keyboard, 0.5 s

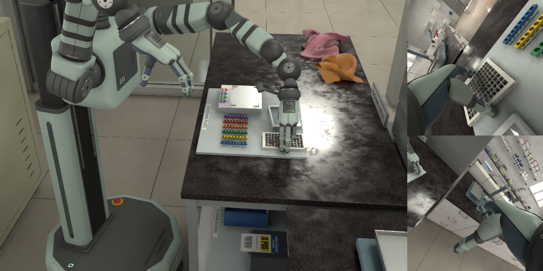R -80 450 900, 0 100 0, 95 0 -31, 81, tips 13 -10 103, 18 89 104, 3 90 105, -11 90 102. L 225 776 1196, 4 100 -2, 9 2 100, 81, tips 13 11 103, 20 -89 104, 5 -90 105, -8 -34 55. Base. Camera 797, 0 54 84, 100 1 0

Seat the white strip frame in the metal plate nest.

L> a1 f1 w1
